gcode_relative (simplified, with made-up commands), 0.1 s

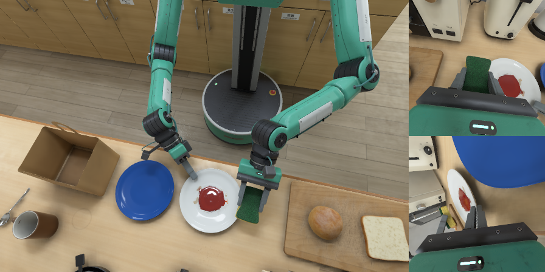R 779 -53 23, 51 61 -61, -38 -47 -80, 4. L 836 142 81, 77 -4 -63, -5 -100 0, 49. Camera 949 99 771, -38 -18 -91, -25 96 -9

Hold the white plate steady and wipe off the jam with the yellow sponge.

T1 G91 G1 X0.0 Y0.0 Z0.0 A0.0 B0.0 C0.0 S0.2
T2 G91 G1 X1.7 Y-22.7 Z-0.7 A0.0 B0.1 C-2.2 S48.0
